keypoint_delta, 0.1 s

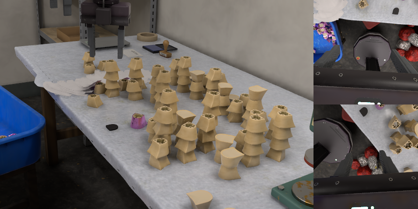R -112 272 933, 0 100 0, 100 0 -6, 57. L -262 199 1113, 0 100 0, 51 0 -86, 110. Camera 527, 2 40 92, 100 -4 0

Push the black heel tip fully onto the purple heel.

R502499552511500477492499524 L500500500
